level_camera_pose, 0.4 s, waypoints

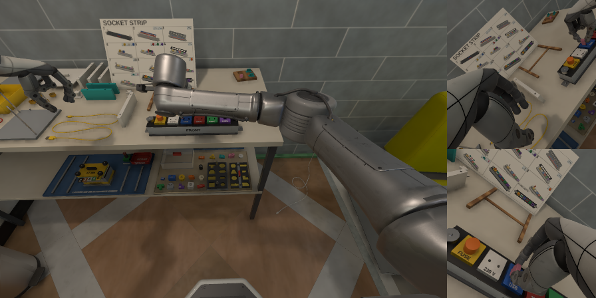R -152 432 559, -1 100 1, -2 -1 100, 3, tips 16 37 134, 19 63 136, 7 48 67, -12 47 60. L -463 317 452, 0 100 0, -32 0 -95, 33, tips 15 -26 134, 26 -76 135, 7 -75 135, -11 -43 71. Base. Camera 1370, 0 75 66, 100 0 0
R462608390499600501498499600003t500500500i500500500m500500500r500500500 L384579363500600500468500405033t500500500i500500500m500500500r500500500 B500500500

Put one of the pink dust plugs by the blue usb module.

R463608390499600501498499600000t511521492i503478491r500499500 L385579363500600500468500405033r500500499
